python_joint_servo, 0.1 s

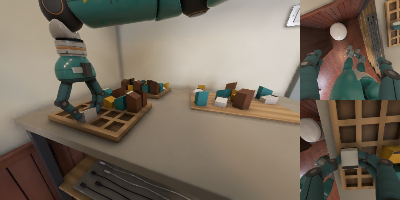R joints 114 35 -86 87 -85 79 -56, 504 12 847, 0 1 -100, 66 -75 -1, 33, tips 0 -26 145, 12 24 146, -12 25 146. L joints 126 91 -59 135 -51 100 11, 300 220 1074, 1 0 -100, 38 -93 0, 126, tips 0 75 145, 12 -74 147, -12 -74 147. Torso joints 407. Base. Head -26 20. Camera 183 -41 977, 85 -41 -34, -44 -90 0
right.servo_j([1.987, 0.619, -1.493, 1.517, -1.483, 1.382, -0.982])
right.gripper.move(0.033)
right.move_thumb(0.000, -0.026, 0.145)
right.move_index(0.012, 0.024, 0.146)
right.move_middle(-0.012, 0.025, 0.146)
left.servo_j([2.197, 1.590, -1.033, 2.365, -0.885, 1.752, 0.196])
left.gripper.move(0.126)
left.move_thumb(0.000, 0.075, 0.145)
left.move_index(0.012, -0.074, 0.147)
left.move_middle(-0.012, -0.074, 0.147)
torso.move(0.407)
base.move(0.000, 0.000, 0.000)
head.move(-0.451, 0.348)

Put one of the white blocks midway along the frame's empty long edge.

right.servo_j([1.978, 0.615, -1.498, 1.514, -1.491, 1.374, -0.981])
right.gripper.move(0.019)
right.move_thumb(0.000, -0.016, 0.143)
right.move_index(0.012, 0.016, 0.145)
right.move_middle(-0.012, 0.018, 0.145)
